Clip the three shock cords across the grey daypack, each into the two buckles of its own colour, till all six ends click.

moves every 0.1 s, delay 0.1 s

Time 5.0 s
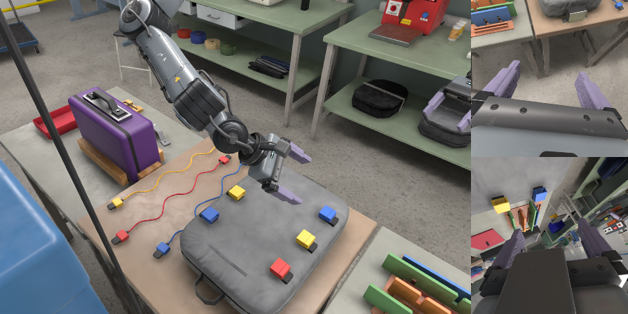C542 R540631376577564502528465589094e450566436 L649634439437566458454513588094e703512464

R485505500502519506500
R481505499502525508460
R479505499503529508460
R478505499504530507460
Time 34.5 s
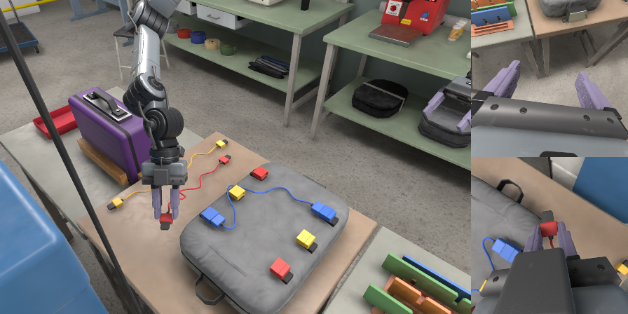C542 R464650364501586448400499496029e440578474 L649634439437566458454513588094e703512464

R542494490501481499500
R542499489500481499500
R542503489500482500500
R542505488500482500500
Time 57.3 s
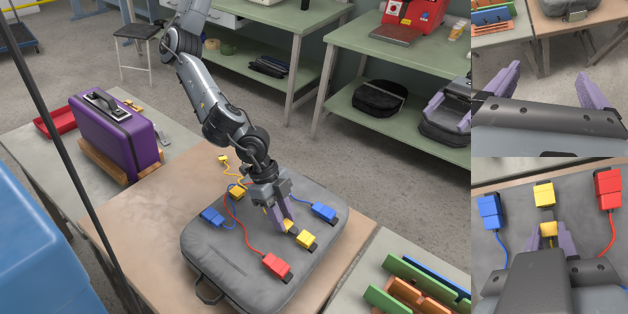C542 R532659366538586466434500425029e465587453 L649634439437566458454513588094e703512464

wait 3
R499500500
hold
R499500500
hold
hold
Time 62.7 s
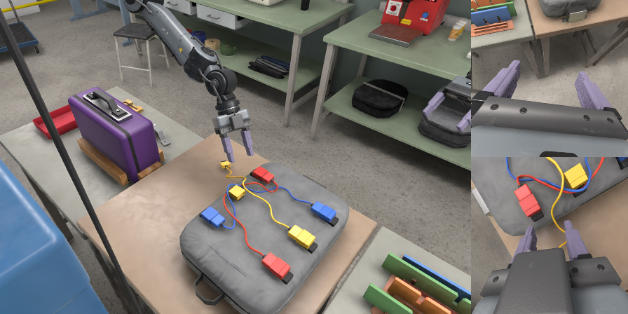C542 R506653419526584452412500453050e433569502 L649634439437566458454513588094e703512463

R478524540499509500500
R480529536499508500500
R483531531499508500500
R490525521499506500500
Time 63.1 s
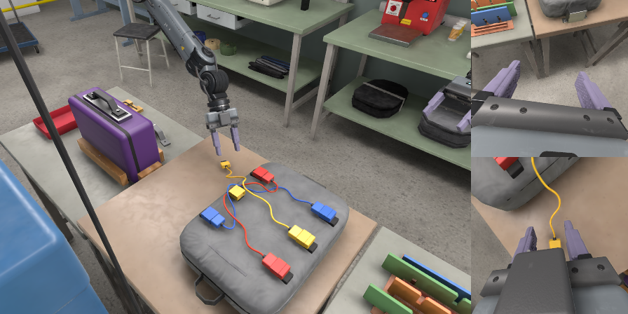C542 R496664437520583448406501465050e432563513 L649634439437566458454513588094e703512463

R495516511500504500500
R497507504
R499502501
R500501501500500500500
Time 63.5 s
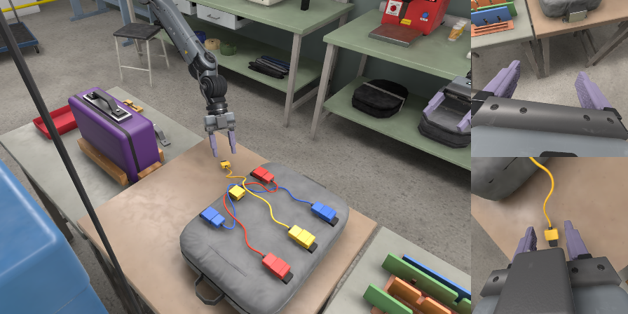C542 R493671443516583447404501471050e435565517 L649634439437566458454513588094e703512463

R500500500
R500501500
R500509500
R500518500
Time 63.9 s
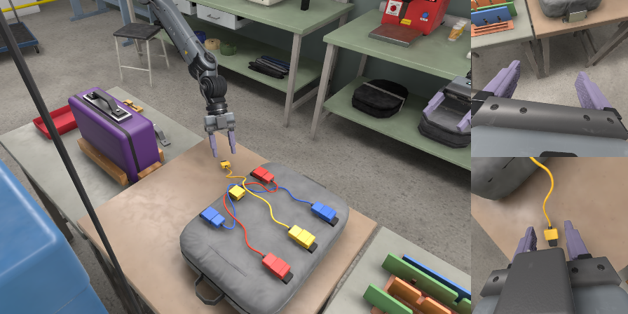C542 R493672443516583447404500471050e435565518 L649634439437566458454513588094e703512463

R501523500
R500524501
R500519501
R499511500500499501500e504506496
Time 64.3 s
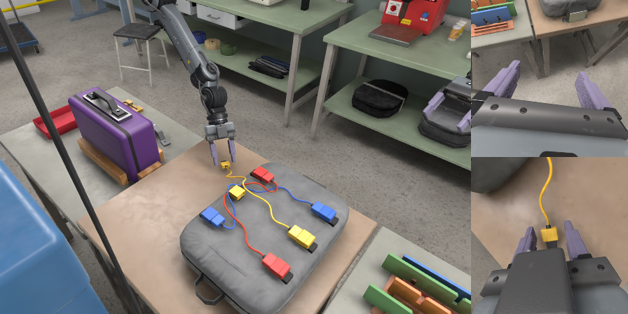C542 R493682443516583447404501471050e440570517 L649634439437566458454513588094e703512463

R499505500e500502496
R499502500500500500500
hold
R500499500500500500460
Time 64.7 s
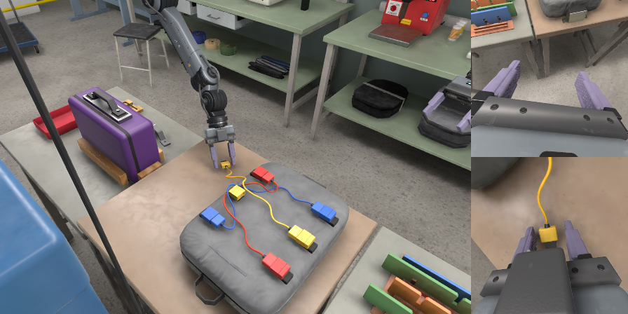C542 R492684443516583447404500471050e441572516 L649634439437566458454513588094e703512464

R500499500500500500460
R500500500500500500460
hold
R500500500500500500461
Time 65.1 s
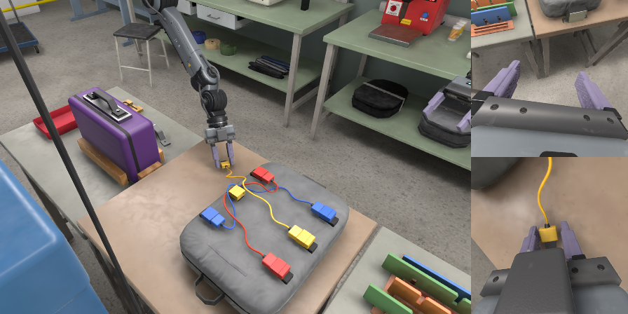C542 R493684443517583447404500471032e441572516 L649634439437566458454513588094e703512464

hold
hold
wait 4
R501492496
R503482491501498500500
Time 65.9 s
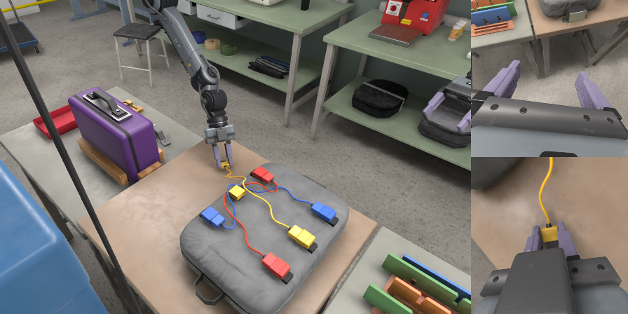C542 R493684443517583447404500471029e441572516 L649634439437566458454513588094e703512464

R505472484503495501500
R507463478504493502500
R509459474504491502500
R510460473505491501500
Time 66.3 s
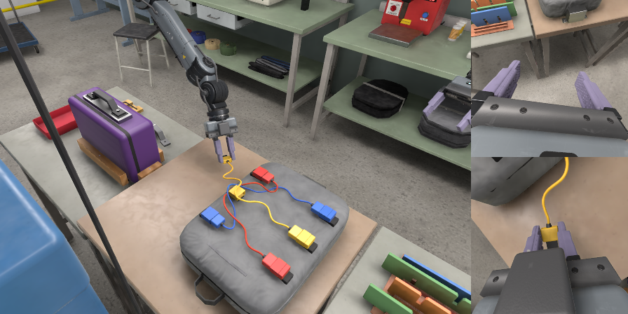C542 R495672437518585451406500465029e435567512 L649634439437566458454513588094e703512464

R510463471505491501500
R511465468505490502500
R512469464505490502500
R513474461504491502500
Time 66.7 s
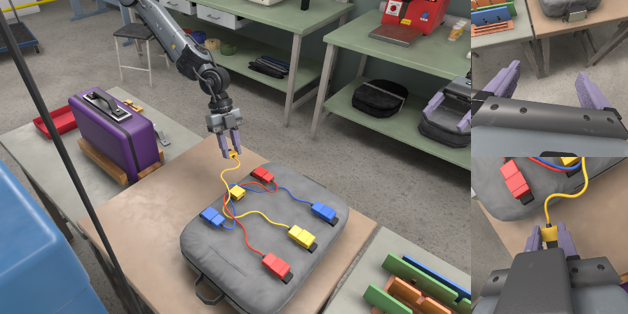C542 R500654422522589461414500450029e429565501 L649634439437566458454513588094e703512464

R514480458504491503500
R515487456505491503500
R516495454505491503500
R516502454504491503500
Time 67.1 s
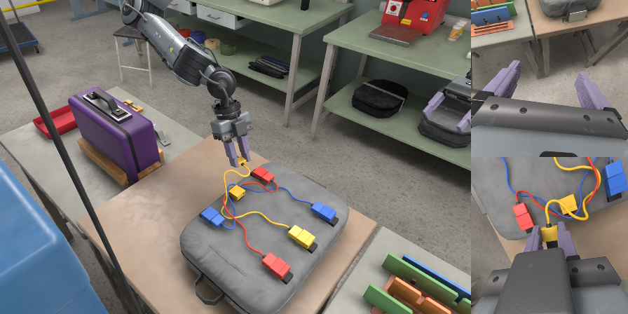C542 R505646406523592468420499440029e436575483 L649634439437566458454513588094e703512464

R515510456504491503500
R513518460504491503500
R510524470503492503500
R505527482502494503500
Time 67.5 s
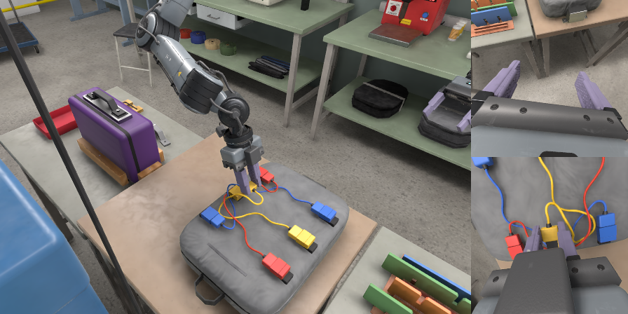C542 R513652385523595478430500428029e449582461 L649634439438566458454513588094e703512464

R501522493501497502500
R500514499
R500507500500499500500
hold
